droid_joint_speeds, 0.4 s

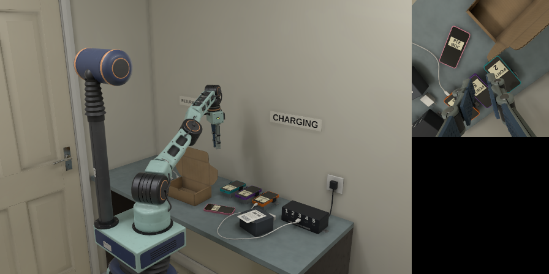R joints -26 69 -59 8 54 104 45, 667 254 334, 6 -3 -100, 44 90 0, 22. Torso joints 452. Base. Camera -724 -997 938, 69 66 -29, 69 -73 -1

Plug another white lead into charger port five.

[0.02, 0.01, 0.01, -0.05, 0.01, 0.02, 0.02, 0.84, 0.000, 0.032, 0.086, 0.004]
